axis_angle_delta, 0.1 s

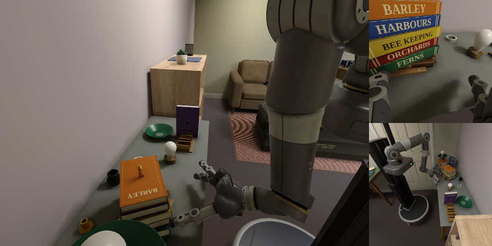R 434 318 44, 90 12 -42, 15 -99 4, 152, tips 0 -95 175, 30 125 157, 0 91 178, -30 125 157. Base. Camera 248 660 510, 47 -75 -46, -85 -53 2

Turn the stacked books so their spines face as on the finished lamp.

position: -0.3 2.4 -0.1; rotation: 0.17 0.07 -0.98 2.8; thumb: 0.0 -0.3 -0.1; index: 0.0 0.0 0.0; middle: 0.0 0.0 0.0; ring: 0.0 0.0 0.0
base: 0.0 0.0 0.0
